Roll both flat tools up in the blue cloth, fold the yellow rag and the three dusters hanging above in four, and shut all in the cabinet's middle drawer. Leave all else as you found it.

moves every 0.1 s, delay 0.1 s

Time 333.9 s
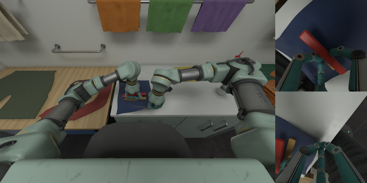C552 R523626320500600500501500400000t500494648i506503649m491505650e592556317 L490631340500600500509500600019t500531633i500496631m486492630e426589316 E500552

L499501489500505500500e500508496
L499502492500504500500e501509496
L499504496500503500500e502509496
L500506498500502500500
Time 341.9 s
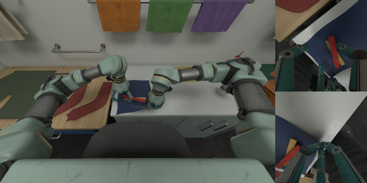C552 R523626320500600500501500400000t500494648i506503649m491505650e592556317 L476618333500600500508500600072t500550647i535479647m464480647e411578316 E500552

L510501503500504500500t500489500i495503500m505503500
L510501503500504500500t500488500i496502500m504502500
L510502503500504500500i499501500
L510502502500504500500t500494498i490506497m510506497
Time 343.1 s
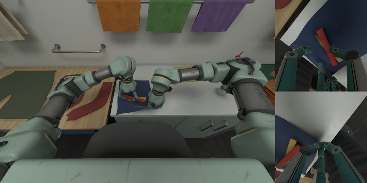C552 R523626320500600500501500400000t500494648i506503649m491505650e592556317 L486621336500600500521500598050t500533647i529484647m472483647e420582318 E500552

L508505501500504500500
L508506501500504500500
L508506500500504500500
L506506500500504500500
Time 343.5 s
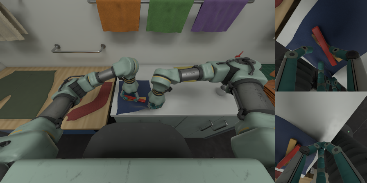C552 R523626320500600500501500400000t500494648i506503649m491505650e592556317 L488624337500600500526500597050t500533647i529484647m472483647e423584318 E500552

L506505500
L505504500500503500500e505503500
L504503500e503501500
hold
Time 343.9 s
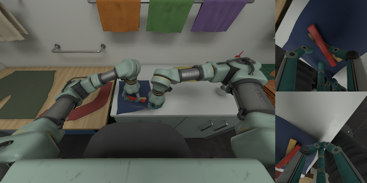C552 R523626320500600500501500400000t500494648i506503649m491505650e592556317 L490626337500600500529500596050t500533647i529484647m472483647e425585318 E500552

L501500499
hold
hold
L500501499
L499504499
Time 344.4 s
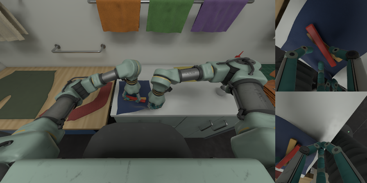C552 R523626320500600500501500400000t500494648i506503649m491505650e592556317 L491626337500600500529500596050t500533647i529484647m472483647e425585318 E500552

L499506499
L499507499
L500508499
L500508499
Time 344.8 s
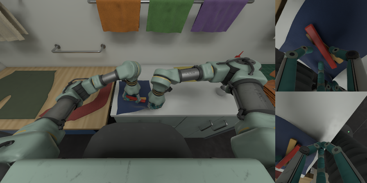C552 R523626320500600500501500400000t500494648i506503649m491505650e592557317 L490629337500600500529501596050t500533647i529484647m472483647e425587317 E500552

L500507499
L499506499
hold
hold
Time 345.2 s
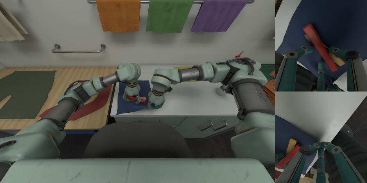C552 R523626320500600500501500400000t500494648i506503649m491505650e592556317 L490631337500600500529501596050t500533647i529484647m472483647e426589316 E500552

L500500499
L500499499
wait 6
Lt500495500i495503500m504503500
L499498499
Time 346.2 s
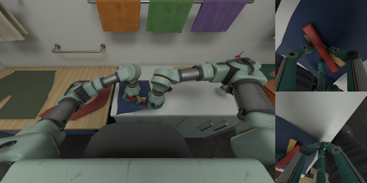C552 R523626320500600500501500400000t500494648i506503649m491505650e592556317 L491632337500600500529500596049t500533647i528484647m472483647e426590316 E500552

Lt500495500i495503500m504503500
Lt500497499i497502499m503502499
Lt500493498i491505497m509505497
Lt500492497i491505496m509505496
